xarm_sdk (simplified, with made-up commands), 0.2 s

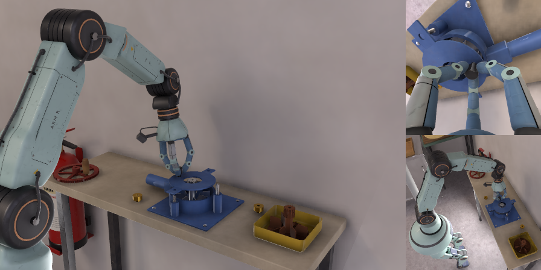R 488 -19 99, -1 -20 -98, 86 49 -11, 15, tips 0 -17 145, 12 7 145, -13 7 146. Base. Camera -453 -739 606, 78 53 -32, 56 -83 0
arm.set_servo_cartesian([488.1, -19.3, 98.7, -173.7, 9.8, 120.7])
arm.set_gripper_position(88)
arm.move_thumb(0.0, -17.1, 145.3)
arm.move_index(12.1, 7.2, 144.8)
arm.move_middle(-12.7, 7.4, 146.0)
base.move(0.0, 0.0, 0.0)

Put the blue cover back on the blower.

arm.set_servo_cartesian([487.6, -19.1, 94.8, -173.6, 10.1, 120.7])
arm.set_gripper_position(77)
arm.move_thumb(0.0, 7.4, 129.7)
arm.move_index(-13.5, -8.9, 127.3)
arm.move_middle(17.4, -9.3, 122.1)
base.move(-0.2, -0.2, 0.0)
